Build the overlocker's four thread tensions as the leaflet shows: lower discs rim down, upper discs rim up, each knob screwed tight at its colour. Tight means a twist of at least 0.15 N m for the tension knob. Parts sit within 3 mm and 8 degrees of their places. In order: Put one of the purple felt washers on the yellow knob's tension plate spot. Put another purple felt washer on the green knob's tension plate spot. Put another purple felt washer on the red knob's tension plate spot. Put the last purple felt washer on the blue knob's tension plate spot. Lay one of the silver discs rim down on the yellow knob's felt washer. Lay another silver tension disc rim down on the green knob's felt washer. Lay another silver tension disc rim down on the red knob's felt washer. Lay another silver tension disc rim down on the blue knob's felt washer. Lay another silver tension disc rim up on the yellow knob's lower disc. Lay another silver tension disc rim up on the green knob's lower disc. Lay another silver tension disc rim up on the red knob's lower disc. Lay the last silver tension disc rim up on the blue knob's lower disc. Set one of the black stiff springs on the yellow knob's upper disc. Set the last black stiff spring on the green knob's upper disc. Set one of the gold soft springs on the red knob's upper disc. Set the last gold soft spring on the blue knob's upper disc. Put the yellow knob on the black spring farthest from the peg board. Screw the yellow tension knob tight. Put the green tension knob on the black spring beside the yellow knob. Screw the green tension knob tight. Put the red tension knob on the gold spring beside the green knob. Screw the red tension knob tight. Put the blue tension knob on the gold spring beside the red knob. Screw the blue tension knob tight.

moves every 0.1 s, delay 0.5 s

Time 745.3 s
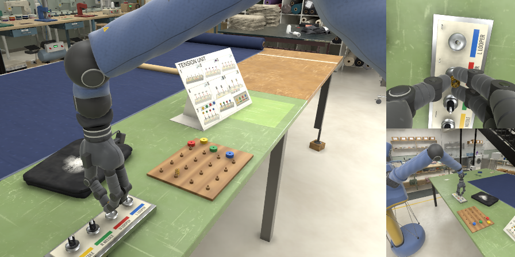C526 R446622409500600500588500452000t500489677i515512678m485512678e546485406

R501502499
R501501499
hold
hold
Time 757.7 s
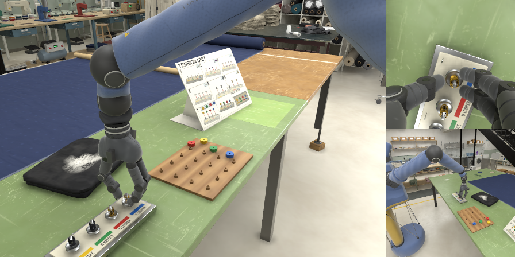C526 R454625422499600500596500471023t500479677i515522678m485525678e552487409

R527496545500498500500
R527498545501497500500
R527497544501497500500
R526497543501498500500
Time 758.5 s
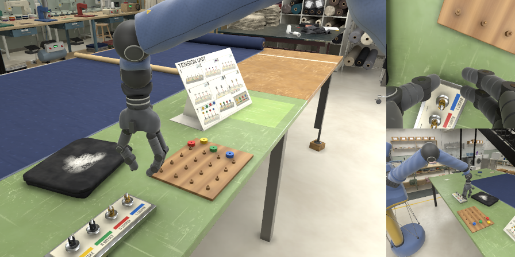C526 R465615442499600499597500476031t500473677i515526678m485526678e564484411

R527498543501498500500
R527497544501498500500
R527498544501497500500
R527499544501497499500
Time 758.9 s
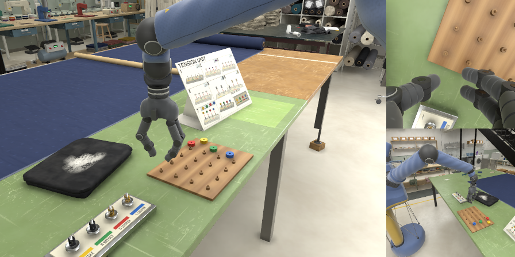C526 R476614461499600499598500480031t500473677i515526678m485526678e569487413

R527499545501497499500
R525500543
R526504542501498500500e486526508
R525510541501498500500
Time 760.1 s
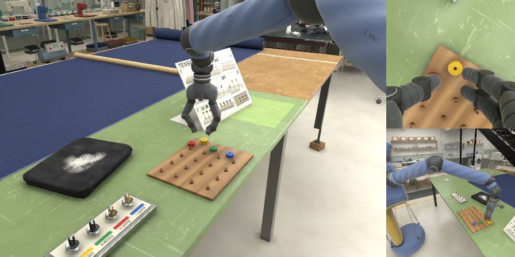C526 R506622516500600499600500491031t500473677i515526678m485526678e562503418

R501499498
R501504497
R501510497500499501500
R501511497
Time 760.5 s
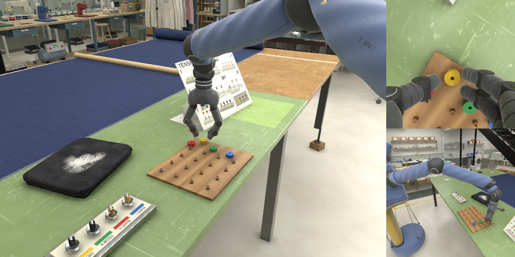C526 R507627518500600500600500492031t500473677i515526678m485526678e561506419

R501509498
R501504498
R501500498
hold
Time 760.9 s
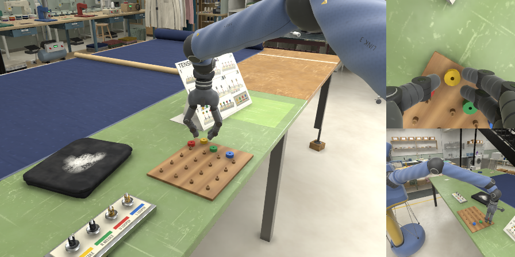C526 R507628517500600500600500492031t500473677i515526678m485526678e562506419

Rt500505500i500496500m500496500
Ri500495500m500495500
Rt500505500i500495500m500495500
Rt500505500i500495500m500495500
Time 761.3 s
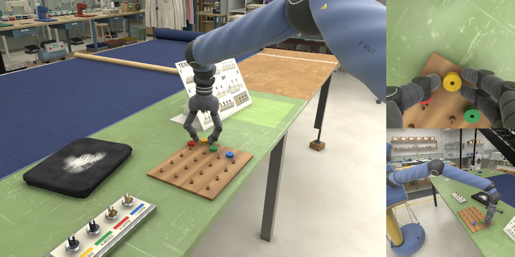C526 R507633517500600500600500493031t500473677i515526678m485526678e562508420

Rt500505500i500495500m500495500
Rt500501500i500495500m500499500
Rt500502499i500499499m500498499
Rt500505498i500497499m500496499
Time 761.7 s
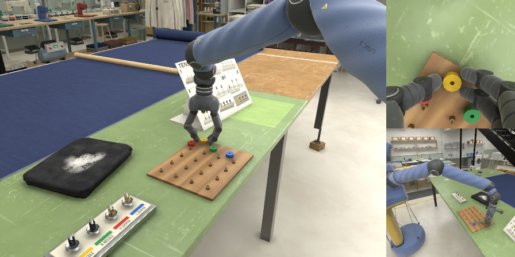C526 R507632517499600500600501493025t500476677i515523678m485524678e562508420

Rt500509497i500495498m500493498
Rt500510496i500494497m500492497
Ri500493498
Rt500509497
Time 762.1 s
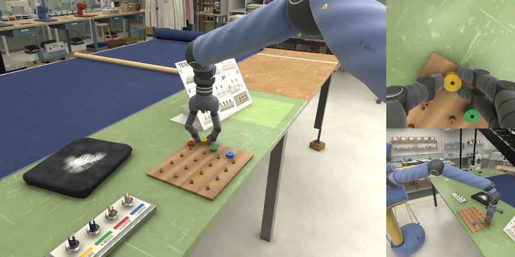C526 R507632517499600500600501493019t500479677i515519679m485521679e562508420

Ri500493498m500493498
hold
hold
hold
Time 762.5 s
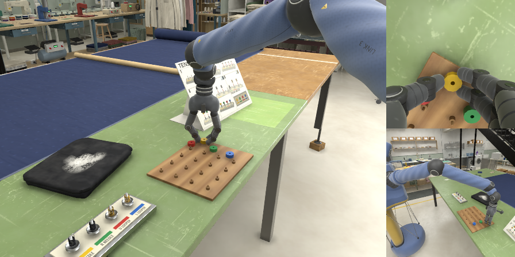C526 R507633517499600500600501493017t500480677i515519678m485520678e562508420

hold
hold
R501497498
hold
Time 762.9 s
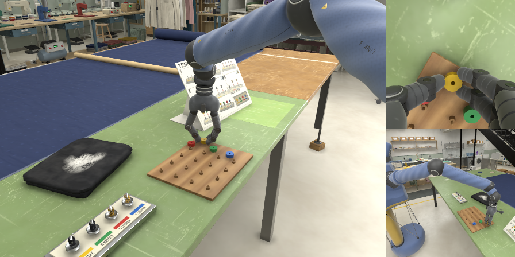C526 R507632517499600500600501493016t500481676i515519678m485520678e562508420

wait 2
R501493498
R500486498
R499474496501496500500
R497465492501491500500
R491463479500489499500e496480492
R483468466499489499500
R476479457499488500500
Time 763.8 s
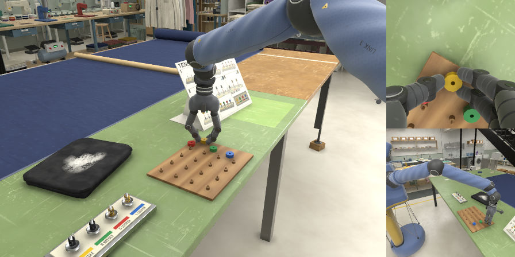C526 R507632517499600500600501493016t500481676i515519678m485520678e563508420

R474491453500487500500
R474498451500486500500
R473498450499485500500e496490494
R472498449499485500500e494491494
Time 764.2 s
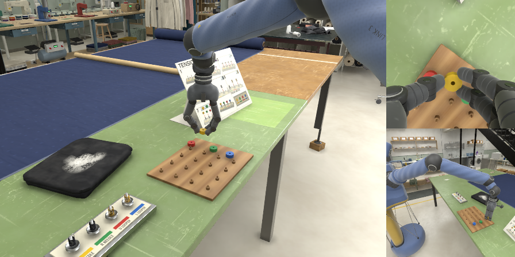C526 R505620513499600501600501503016t500481676i515519678m485520678e564498417

R473498450499486500500e491491494
R473498450499485500500e489491493
R473498451499485500500e487492493
R473498451499484500500e486492492
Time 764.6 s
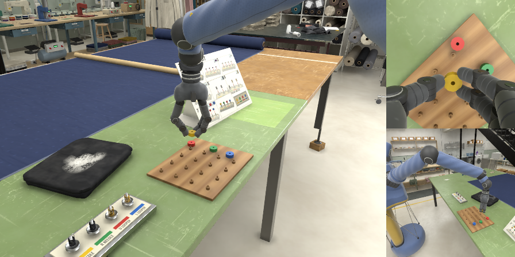C526 R495615494500600501597500522016t500481676i515519678m485520678e567487413

R473498450499484500500e485492492
R473498450499484500500
R473498450499484501500
R473498450499484501500e486500496
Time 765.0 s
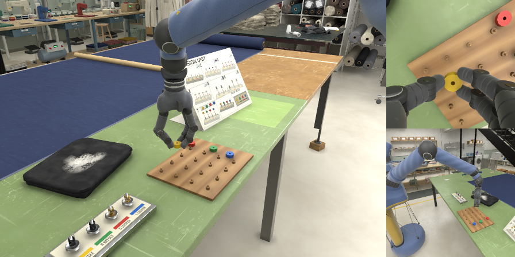C526 R483615473500600501590500544016t500481676i515519678m485520678e566480409

R474498452500484500500e487506500
R473498451500484500500e486509502
R472498450499485500500e484509501
R472498450499485501500e483511501
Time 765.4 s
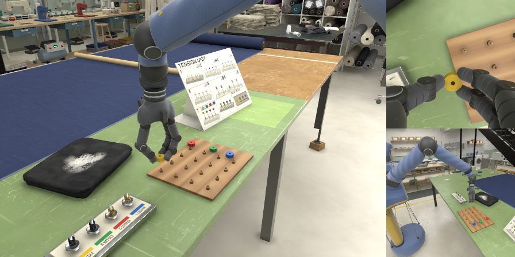C526 R471615452500600501577499563016t500481676i515519678m485520678e560475404

R473498451499485500500e481511500
R473498451499485500500e477507497
R473499450499486500500e476510498
R473499451500486501500e475508495
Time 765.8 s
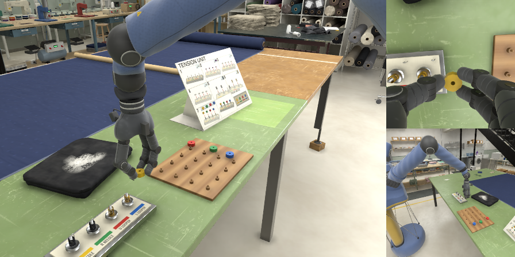C526 R460615431500600501560499580016t500481676i515519678m485520678e555474402

R474500452500487500500e474511495
R476500455499487500500e475513497
R480501462499488500500e477510495
R486503473499489501500
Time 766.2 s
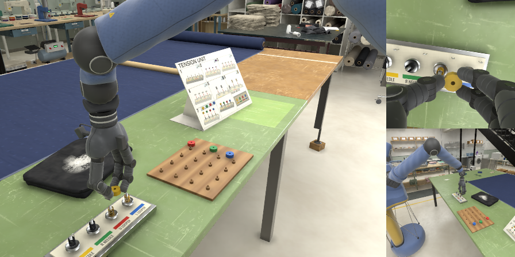C526 R448615410500600500540500591016t500481676i515519678m485520678e547476401

R491504482500490501500
R496502491500494501500
R499499496
hold
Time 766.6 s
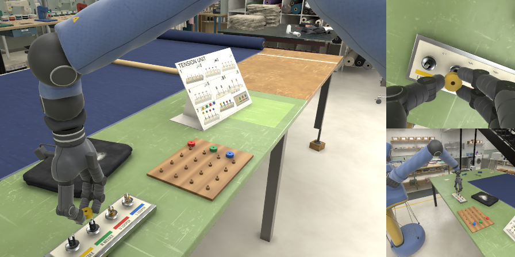C526 R437615390500600501521499598016t500481676i515519678m485520678e536479398

hold
hold
R500498497
R500499496
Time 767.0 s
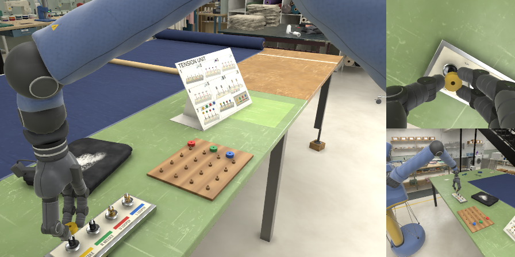C526 R432617382500600501508499600016t500481676i515519678m485520678e531479395

R500501496
R501503498
R501502499
R501501499
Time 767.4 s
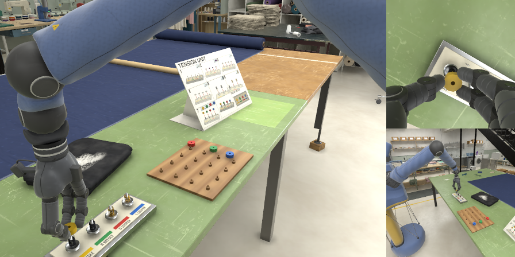C526 R432617382499600500508500600016t500481676i515519678m485520678e531479395

R501501498
R501501498
R501501499
hold
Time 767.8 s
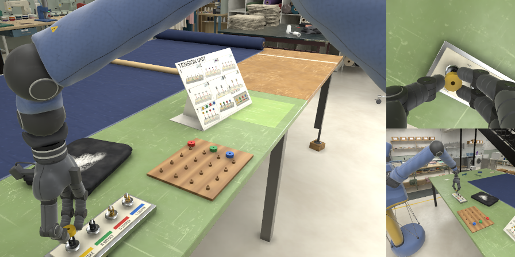C526 R432618381499600500508500600016t500481676i515519678m485520678e530480395

R501501499
R500501499
R501500498
R501500498
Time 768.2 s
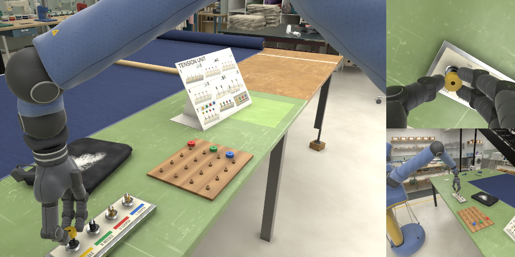C526 R432619381499600500508500600016t500481676i515519678m485520678e530480395

R501501498
R501502498
hold
R500498499t500508497i500492497
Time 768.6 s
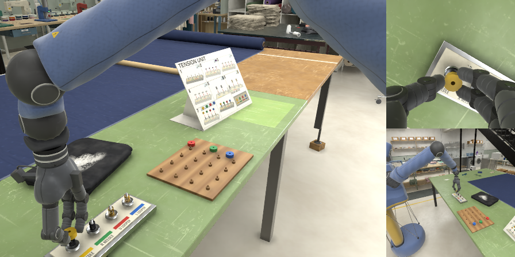C526 R432620381499600500508500600016t500481676i515519678m485520678e530481395

R501498499
R501499498
hold
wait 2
R500499498500520500500e500516510
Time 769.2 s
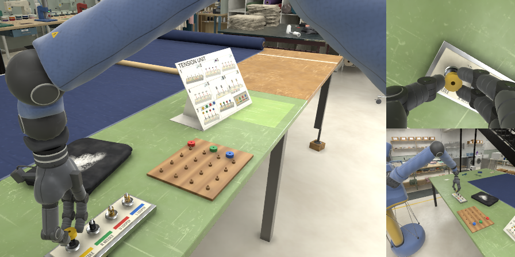C526 R432620381499600500508500600016t500481676i515519678m485520678e529481395

R500499499500541500500
R500499500500550500500e501522513
R500499499500551500500
R500499500500551500500
R501499500500551500500e501518510
R501499500500550500500
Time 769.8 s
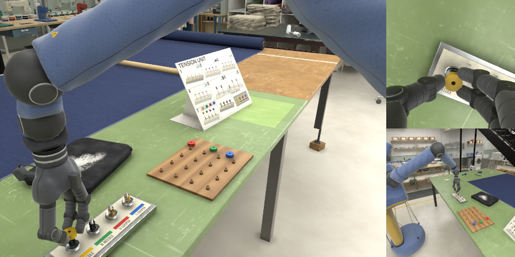C526 R432620381499600500527500596016t500481676i515519678m485520678e530482397

R501500500500551500500e501518509
R501500500500551500500
R501499500500550500500e501517508
R501499500500550500500
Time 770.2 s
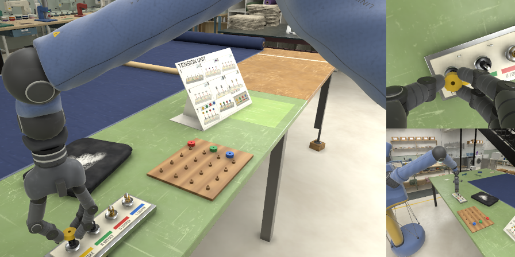C526 R431620382500600500585500553016t500481676i515519678m485519678e531489401

R502499500500550500500e500516507
R502499499500550500500
R502500499500551500500e500516506
R502499499500550499500
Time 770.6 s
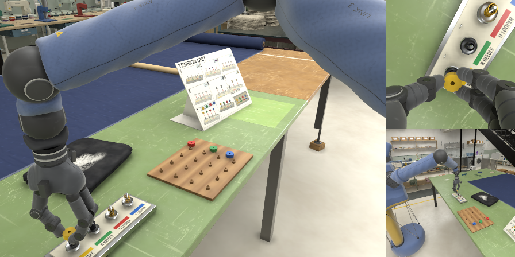C526 R431620382500600500598500480016t500480676i515518677m485519678e532495405

R502499499500550499500e499515505
R502499498500549500500
R502499498500548500500
R502499498500545500500
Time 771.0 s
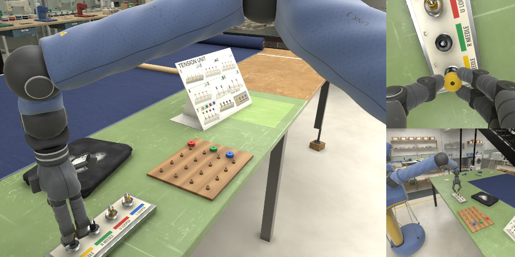C526 R432620383499600500559500419016t500480676i515518677m485519678e534500408

R501499498500545500500e497499498
R501499497500544500500e497493496
R501499497500545500500
R501499497500544500500
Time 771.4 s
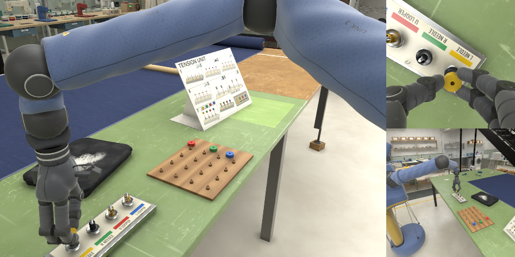C526 R432620383500600500490500401016t500480676i515518677m485519678e535505410

R501499497500544500500
R501499497500545500500e497499498
R500499496500546500500
R500499496500547500500
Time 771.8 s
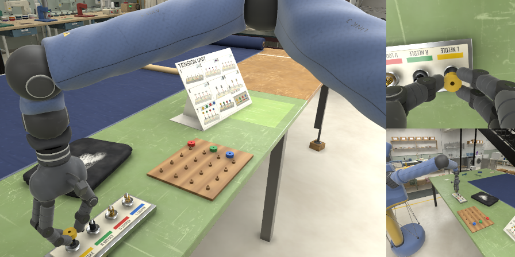C526 R433620383500600500430500428016t500480677i515518677m485519678e535504409

R500499496500546500500
R500499496500545500500
R500499496500541500500e497498498
R500499497500524500500e497495497
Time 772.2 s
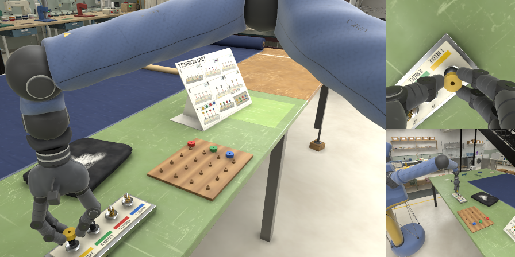C526 R433620382500600500401500487016t500480676i515518677m485519678e535504409

R500499497500508500500
hold
hold
R500498498t500506498i500495499m500495498e499498499
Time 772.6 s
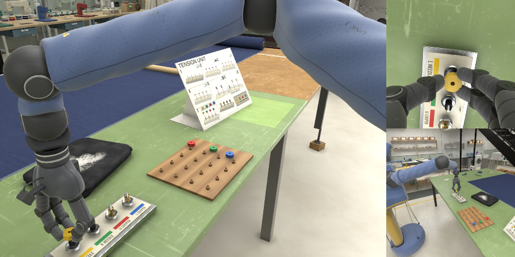C526 R433620382500600500415500553016t500480676i515518677m485519678e534505410

R500497498t500502500i500499500m500498500e498494497
R500495498t500499500i500501500m500501500e498491496
R500493499500496500500t500498500i500502500m500502500e499491496
R501493500500479500500t500497499i500503499m500503499
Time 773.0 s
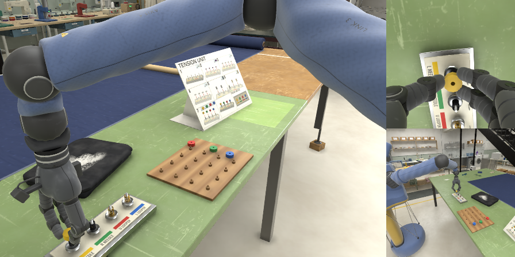C526 R433620382500600500423500564016t500481676i515518677m485519678e534504409

R501494500500461500500t500495499i500504499m500504499
R501496500500451500500t500495500i500505500m500505500
R501498500500450500500m500503500
R501499501500450500500i500502501e498493496
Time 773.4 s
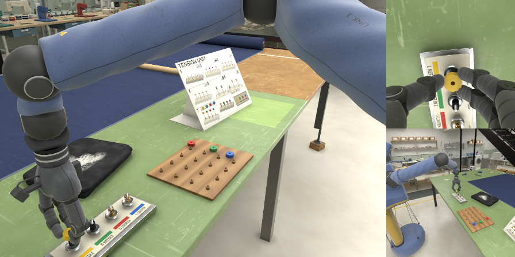C526 R433620382500600500423500564019t500479677i515520678m485521679e534501408

R501498501500450500500
R501499500500451500500
R500498499500453500500e498496497
R500498499500456500500
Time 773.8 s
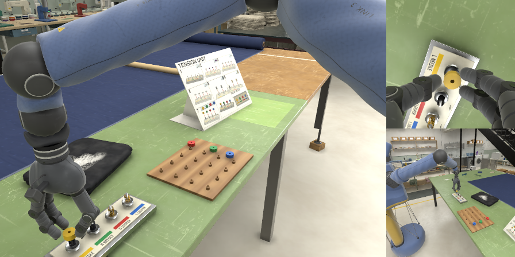C526 R433618382500600500401500512028t500474676i515524677m485525678e533495405

R500499500500456500500e498497497
R500498499500454500500
R500498499500451500500
R500497499500450500500
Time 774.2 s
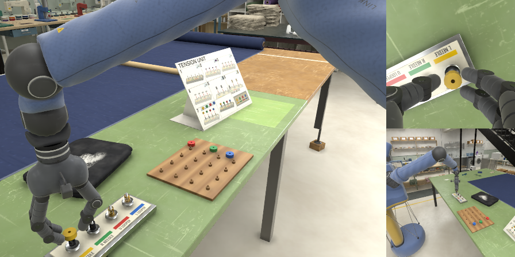C526 R433619383500600500418500442030t500473677i515525678m485526678e533490402

R500498499500450500500e495490492
R499498498500450501500
R500499498500450501500
R501499498500450500500
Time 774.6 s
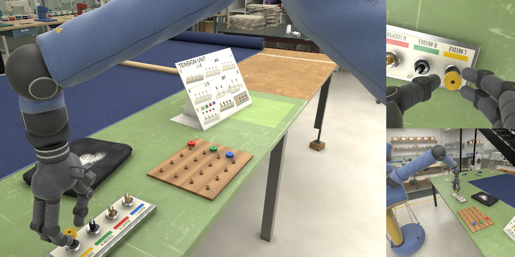C526 R433619383500600500473500404030t500473677i515525678m485526678e532487401

R500497498500450500500
R499497498500448500500e492489488
R500498497500449500500e493493491
R500499498500451500500e496498496
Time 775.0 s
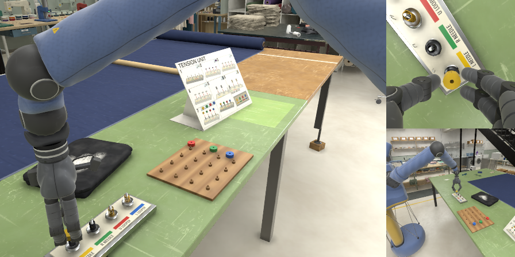C526 R432619383500600500545500411030t500473677i515525678m485526678e531481396

R501499498500452500500e498502500
R501498498500452501500e499504502
R500498497500452501500e498503501
R501498497500451500500e497503501
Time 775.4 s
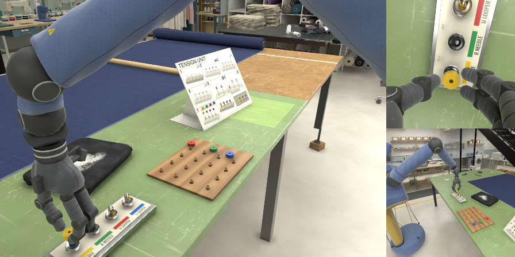C526 R432618382500600500594500466030t500473677i515525678m485526678e528474390

R501498497500452500500e497504501
R501498498500452500500e498504502
R501499499500453500500e498504501
R501499499500452500500t500502500i500497500m500498500e498503501
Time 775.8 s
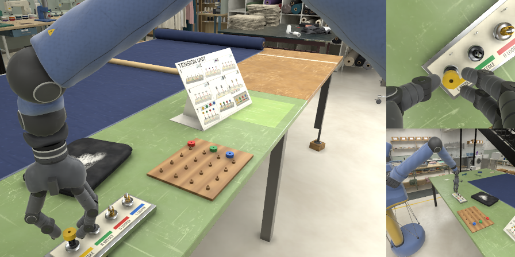C526 R432618382500600500593500537030t500473677i515525678m485526678e528473389

R502499499500452500500i500498500m500499500e498503501
R502499498500453500500e498503501
R501500498500465500500t500505500i500495500m500496500e498507504
R500501499500484500500e499510507
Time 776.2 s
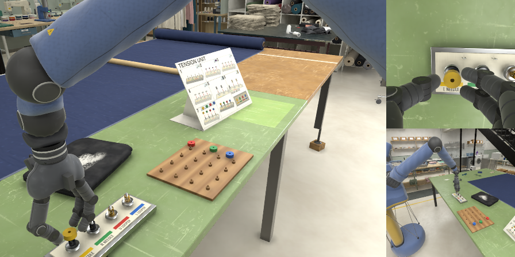C526 R432618382500600500546500589030t500473677i515525678m485526678e528473389

Rt500504500m500496500
R501501499t500501500i500499500m500500501
R501500498500514500500t500504498i500498499m500498499
R500500498500534500500t500507497i500495498m500496498e501516512
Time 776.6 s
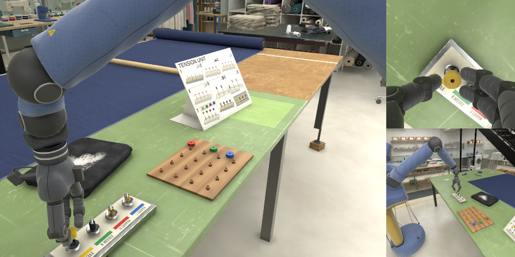C526 R432619381500600500479500598027t500475677i515523678m485525678e528473389

R500500499500548500500t500508497i500494498m500494498
R501500500500550500500e502520514
R501499499501550500500t500507498m500495499
R501499499501551500500e501519512
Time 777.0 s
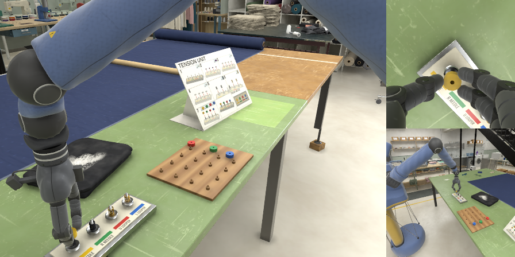C526 R432620381500600500473500596021t500478677i515520678m485522678e528474390

R501499499500551500500
R501499500500551500500
R502499499500551499500e500519510
R502499499500550499500
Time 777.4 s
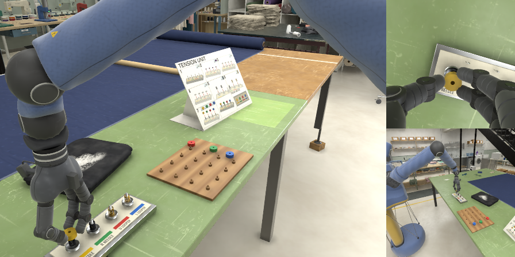C526 R432620382500600500539501592017t500480676i515518677m485520677e529480395

R502500499500549500500
R502500499501550500500e501517509
R502499499500550500500
R502500499500550499500
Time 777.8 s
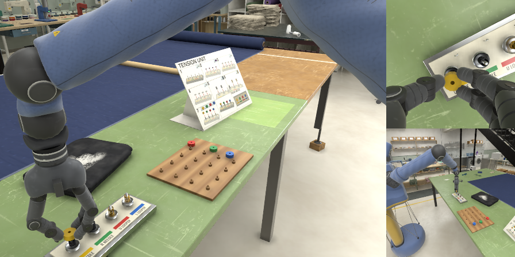C526 R432620382500600500592500540017t500480676i515518678m485520677e531486400

R503499499500550499500e500516507
R502499499500550500500
R503500499500550500500
R503499498500550500500e499514505
